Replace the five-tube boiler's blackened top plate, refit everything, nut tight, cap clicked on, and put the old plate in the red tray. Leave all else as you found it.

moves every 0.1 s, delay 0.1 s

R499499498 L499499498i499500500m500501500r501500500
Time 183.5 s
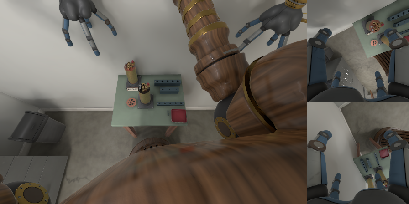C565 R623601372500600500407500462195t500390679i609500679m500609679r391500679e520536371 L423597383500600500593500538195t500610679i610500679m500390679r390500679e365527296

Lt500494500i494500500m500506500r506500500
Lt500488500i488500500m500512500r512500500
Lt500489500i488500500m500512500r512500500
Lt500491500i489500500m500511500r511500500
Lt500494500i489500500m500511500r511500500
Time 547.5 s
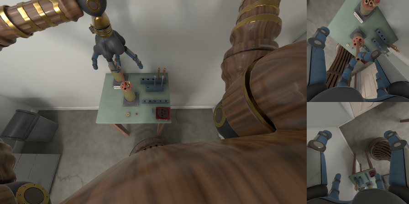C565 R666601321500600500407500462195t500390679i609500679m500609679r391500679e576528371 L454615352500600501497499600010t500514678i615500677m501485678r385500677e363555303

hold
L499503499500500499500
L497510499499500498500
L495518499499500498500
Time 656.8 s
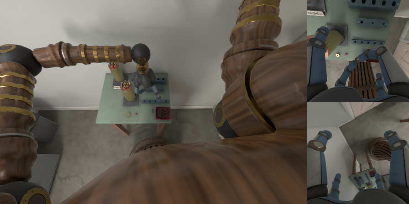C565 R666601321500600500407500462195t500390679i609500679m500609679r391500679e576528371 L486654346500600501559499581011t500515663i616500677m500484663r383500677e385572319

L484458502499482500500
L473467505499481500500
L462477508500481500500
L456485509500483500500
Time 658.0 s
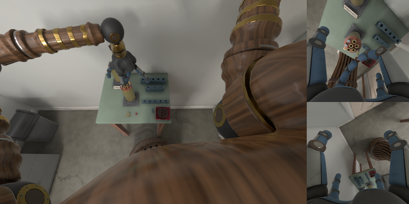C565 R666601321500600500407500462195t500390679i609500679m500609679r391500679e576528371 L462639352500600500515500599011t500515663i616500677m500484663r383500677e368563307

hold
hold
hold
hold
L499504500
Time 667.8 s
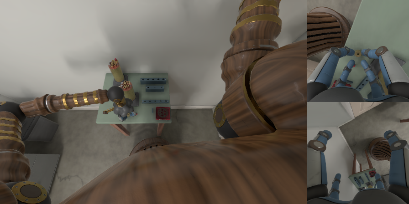C565 R666601322500600500407500462195t500390679i609500679m500609679r391500679e576528371 L453700319500600500405500532036t500528679i528500679m500472679r472500679e357607283

L499513499
L500509499
L500505499
L499502499
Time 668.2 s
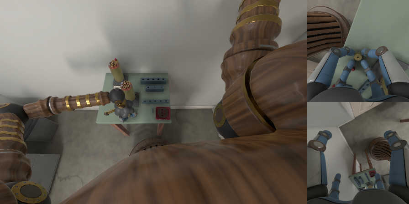C565 R666601322500600500407500462195t500390679i609500679m500609679r391500679e576528371 L453703319500600500405500532036t500528679i528500679m500472679r472500679e358610282

hold
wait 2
Lt500495500i495500500m500505500r505500500
hold
Li495500500r505500500
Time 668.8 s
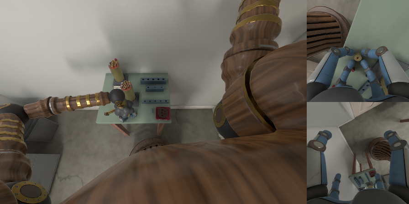C565 R666601322500600500407500462195t500390679i609500679m500609679r391500679e576528371 L453703319500600500405500532032t500526679i526500679m500474679r474500679e358610282

Lt500495500i495500500m500505500r505500500
Li495500500m500505500r505500500
Lt500495500i495500500m500505500r505500500
Lt500499499i498500499m500502499r502500499
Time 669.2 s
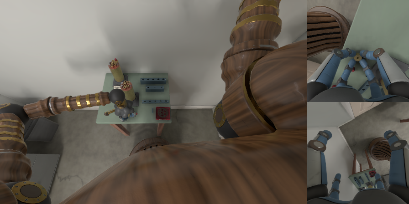C565 R666601322500600500407500462195t500390679i609500679m500609679r391500679e576528371 L453703319500600500405500532022t500521679i521500680m500479679r479500680e358610282

L500500498t500496497i494500496m500506496r506500496
Lt500493496i489500494m500510494r511500494
Lt500492495i487500493m500512493r512500493
Lt500492496i488500494m500511494
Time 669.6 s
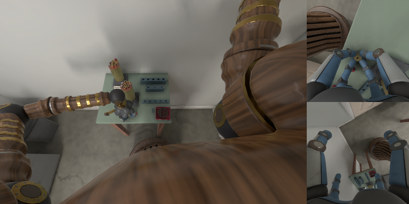C565 R666601322500600500407500462195t500390679i609500679m500609679r391500679e576528371 L453703319500600500405500532020t500520678i520500679m500480678r480500678e358610282

hold
Lt500493497
hold
hold
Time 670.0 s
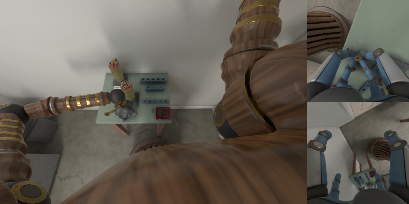C565 R666601322500600500407500462195t500390679i609500679m500609679r391500679e576528371 L453703319500600500405500532020t500520678i520500679m500480678r480500678e358610282

L499494499
L499488499
L499481499500499500500
L500475499500497500500
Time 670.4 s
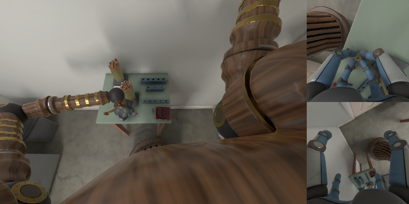C565 R666601322500600500407500462195t500390679i609500679m500609679r391500679e576528371 L453699319500600500405500531020t500520678i520500679m500480678r480500678e357608282

L500464499500496500500
L499455499500495500500
L499450499500494500500
L500449499500493500500
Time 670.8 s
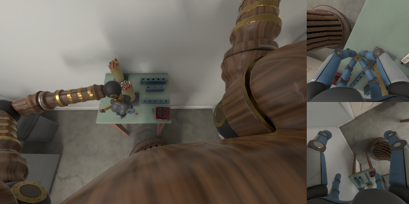C565 R666601322500600500407500462195t500390679i609500679m500609679r391500679e576528371 L453681319500600500403500524020t500520678i520500679m500480678r480500678e355601283

L501448503500493500500
L503449508500493500500
L505452516499493500500
L507455523499493500500
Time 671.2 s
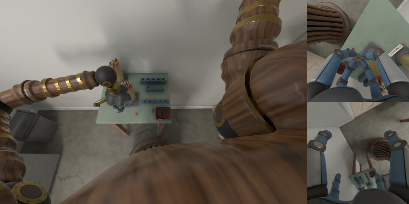C565 R666601322500600500407500462195t500390679i609500679m500609679r391500679e576528371 L454656324500600500401500512020t500520678i520500679m500480678r480500678e355592289

L509460531500493500500i488501494m500510495r511500495
L511465536500493500500
L511467538500493500500
L511469538500494500500
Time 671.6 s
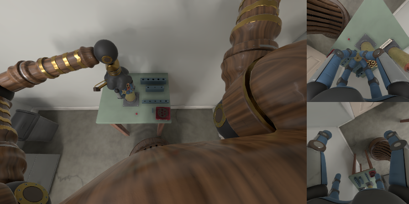C565 R666601322500600500407500462195t500390679i609500679m500609679r391500679e576528371 L459641340500600500400500501020t500520678i520500679m500480678r480500679e362583299

L509473534501494500500
L508477528501495500500
L505485519501497500500
L503493510501498499500
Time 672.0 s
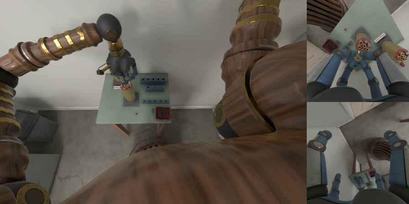C565 R666601321500600500407500462195t500390679i609500679m500609679r391500679e576528371 L462633352500600500400500495020t500520678i520500679m500480678r480500679e368576307

L500498503
hold
hold
hold
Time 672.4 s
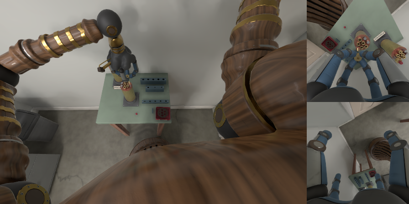C565 R666601321500600500407500462195t500390679i609500679m500609679r391500679e576528371 L462633352500600500400500495020t500520678i520500679m500480678r480500679e369576307

L500499499
hold
hold
hold
L499504498
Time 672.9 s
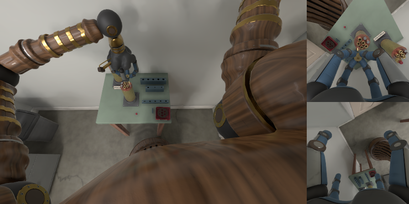C565 R666601321500600500407500462195t500390679i609500679m500609679r391500679e576528371 L462633353500600500400500495020t500520678i520500679m500480678r480500679e369576307

L500510497
L500516497
L499519498
L499515499
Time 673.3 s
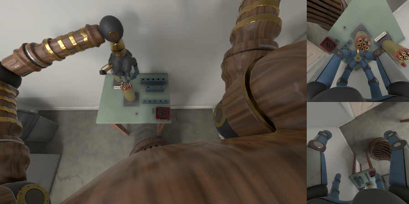C565 R666601321500600500407500462195t500390679i609500679m500609679r391500679e576528371 L462639352500600500400500495020t500520678i520500679m500480678r480500679e369580306

L499509498
L499504498
Lt500492496i488502494m501509496
L500499499
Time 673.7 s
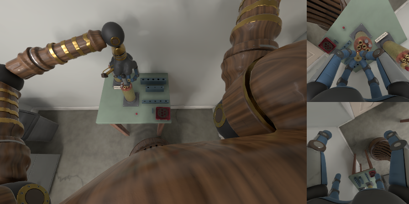C565 R666601321500600500407500462195t500390679i609500679m500609679r391500679e576528371 L462642352500600500400500495020t500520678i520500679m500480678r480500679e369581306

hold
hold
hold
L499502498
L499505498
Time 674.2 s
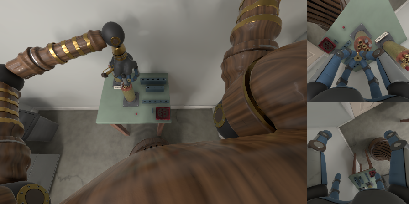C565 R666601321500600500407500462195t500390679i609500679m500609679r391500679e576528371 L462643352500600500400500495020t500520678i520500679m500480678r480500679e369581306

L499507498
L499507498
L500506498
L500503499
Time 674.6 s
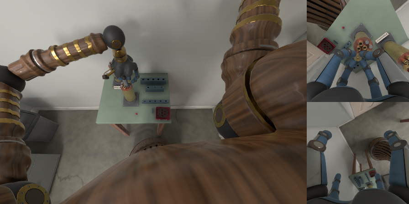C565 R666601321500600500407500462195t500390679i609500679m500609679r391500679e576528371 L462646352500600500400500495020t500520678i520500679m500480678r480500679e369583305

L499501499
hold
hold
hold
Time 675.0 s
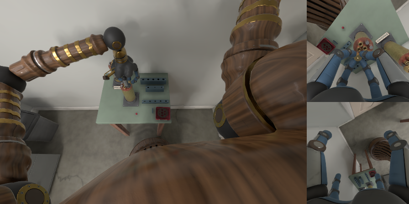C565 R666601321500600500407500462195t500390679i609500679m500609679r391500679e576528371 L462647352500600500400500495020t500520678i520500679m500480679r480500679e369583305

Li488500494m500510495
hold
L500498498500506500500
L500498498500518500500
L499498499500531500500e503497503
L499499499500541500500
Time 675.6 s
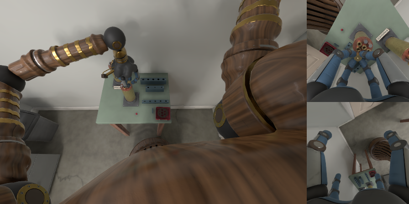C565 R666601321500600500407500462195t500390679i609500679m500609679r391500679e576528371 L462646352500600500404500528020t500520678i520500679m500480679r480500679e369582306

L500498498500546500500
L500498498501548500500
L499499498501548500500
L499498498500548500500
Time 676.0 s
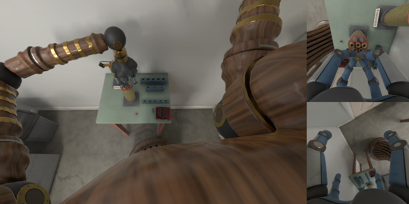C565 R666601321500600500407500462195t500390679i609500679m500609679r391500679e576528371 L462646352500600500440500580020t500520678i520500679m500480679r480500679e368578306

L499498499500548500500
L499499499500548500500e500496501
L500499498500548499500
L500498498500548499500
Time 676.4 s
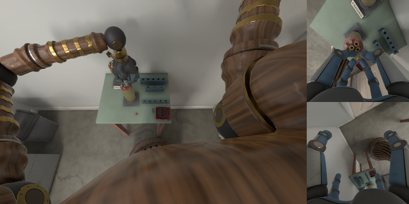C565 R666601321500600500407500462195t500390679i609500679m500609679r391500679e576528371 L462646352500600500508500600020t500520678i520500679m500480679r480500679e368575307

L499498498500548500500
L499499498501548500500
L499499499501548500500
L499498499500548500500
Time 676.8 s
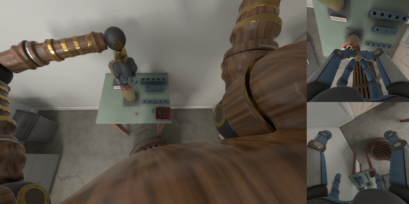C565 R666601321500600500407500462195t500390679i609500679m500609679r391500679e576528371 L462646352500600500573500569020t500520678i520500679m500480679r480500679e368571307

L499499498500548500500e501498501
L500499498500548499500
L500498498500548499500i489502494r512500494
L499499499500548500500
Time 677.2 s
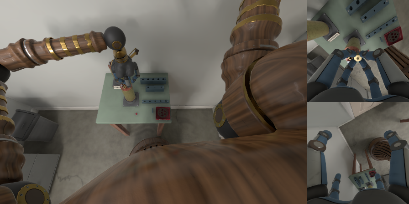C565 R666601321500600500407500462195t500390679i609500679m500609679r391500679e576528371 L462646352500600500600500493020t500520678i520500679m500480679r480500679e368569307

L499499499500548500500
L499498498500548500500
L499499498500548500500
L500499499500548500500e501500501
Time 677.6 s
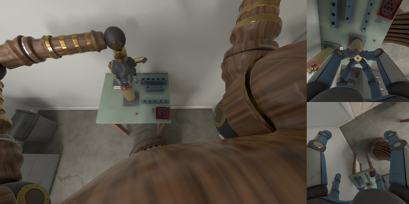C565 R666601321500600500407500462195t500390679i609500679m500609679r391500679e576528371 L462646352500600500570500428020t500520678i520500679m500480679r480500679e368566307

L500498499500548500500
L500499498500548499500
L499499498500548499500
L499499499501548500500
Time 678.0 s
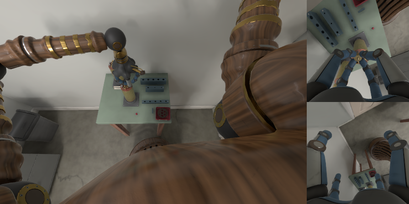C565 R666602321500600500407500462195t500390679i609500679m500609679r391500679e576528371 L462647352500600500513500401020t500520678i520500679m500480679r480500679e368566307

L499499499501548500500
L500499498500548500500e502498502
L499499498500547500500
L499498498500541500500
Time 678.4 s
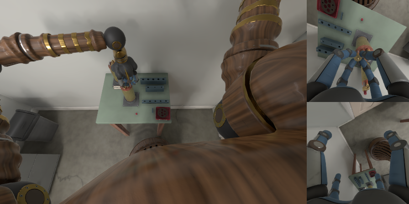C565 R666600321500600500407500462195t500390679i609500679m500609679r391500679e576528370 L462645352500600500438500422020t500520678i520500679m500480679r480500679e368562308

L499499499500532500500
L500499499500518500500
L500498498500506500500
hold
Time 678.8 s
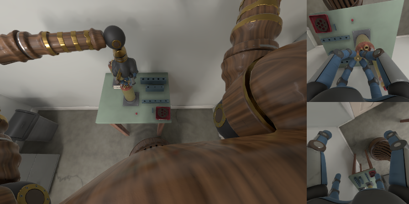C565 R666600321500600500407500462195t500390679i609500679m500609679r391500679e576527370 L462646352500600500422500438020t500520678i520500679m500480678r480500679e368561308

hold
L499499499500499500500t500494496i491501495m501508496r510500495
Lt500498499i496500499m500503499r504500499
L500500498500498500500t500501500i501500500m500499500r499500500
L500500498500497500500t500501500i501500500r499500500
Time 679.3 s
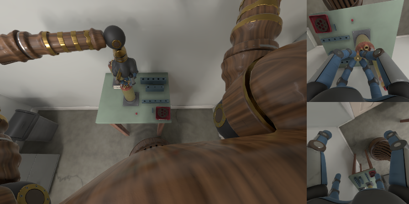C565 R666600321500600500407500462195t500390679i609500679m500609679r391500679e576528370 L462646352500600500423500437022t500521679i521500679m500479679r480500679e369561308

Lt500502500i502500500m500498500r498500500
L499501499500498500500t500502500i502500500m500498500r498500500
L499501499501497500500t500504500i504500500m500496500r496500500
L500500499501495500500t500502500
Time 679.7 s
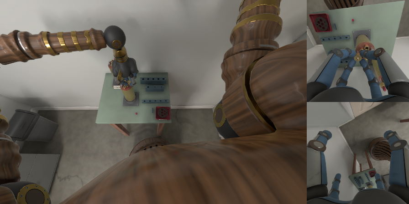C565 R666600321500600500407500462195t500390679i609500679m500609679r391500679e576528370 L462646352500600500425500434027t500524679i523500679m500477679r477500679e369561308

L500500498500486500500t500502500
L499499498500475500500
L499499499500464500500
L499499499500456500500
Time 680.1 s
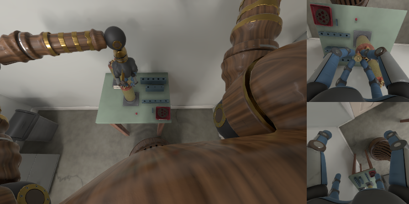C565 R666600321500600500407500462195t500390679i609500679m500609679r391500679e576528371 L462646352500600500453500412031t500525679i526500679m500475679r475500679e369562308

L500500498500453500500
L500499498500453500500e501506501
L499499498500453500500
L499499499500452500500
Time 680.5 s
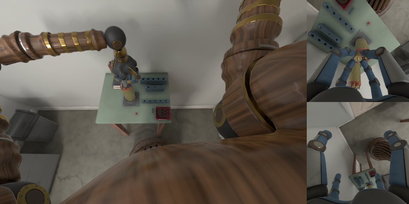C565 R666599321500600500407500462195t500390679i609500679m500609679r391500679e576527370 L462645352500600500523500403031t500525679i526500679m500475679r475500679e369562308

L500499499500452500500e500507500
L500500498500453500500
L499500498500453500500
L499500498501453500500
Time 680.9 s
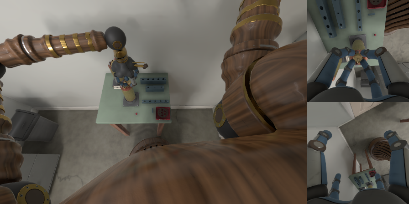C565 R666601321500600500407500462195t500390679i609500679m500609679r391500679e576528371 L462647352500600499582500442031t500525679i526500679m500475679r475500679e368566308

L499499499501453500500
L500499499500453500500
L500499498500452500500
L500499498500452500500e500508500
